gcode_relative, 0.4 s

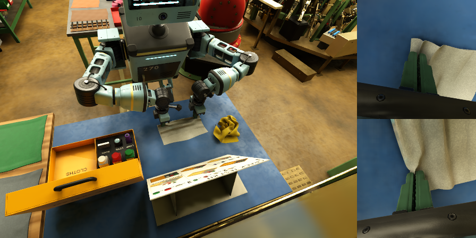R 440 -69 17, 1 0 -100, 100 1 1, 2. L 437 127 18, 0 1 -100, 100 1 0, 2. Base. Camera 991 -206 812, -56 23 -80, 31 95 6

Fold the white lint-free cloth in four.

T1 G91 G1 X6.6 Y-0.5 Z4.4 A0.1 B0.6 C0.5 S20.0
T2 G91 G1 X6.2 Y-0.3 Z4.0 A0.0 B0.0 C0.0 S20.1
